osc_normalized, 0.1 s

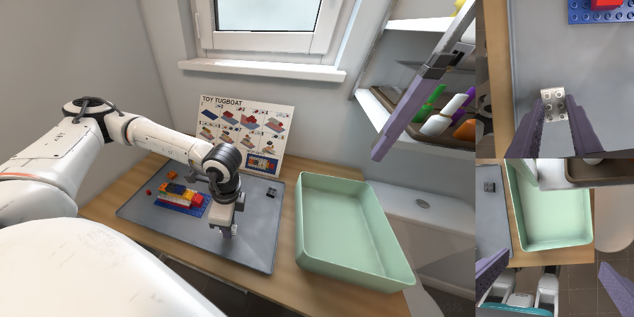R 426 -112 359, 0 0 -100, 0 -100 0, 128. L 323 186 50, 1 -1 -100, 93 36 0, 31. Base. Head 31 40. Camera 143 44 510, 65 40 -64, 52 -85 0

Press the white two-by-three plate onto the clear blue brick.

[0.000, 0.000, 0.000, 0.000, 0.000, 0.000, -1.00, 0.009, 0.155, 0.052, 0.005, 0.005, -0.009, 0.71, 0.000, 0.000, 0.000, 0.000, 0.000]
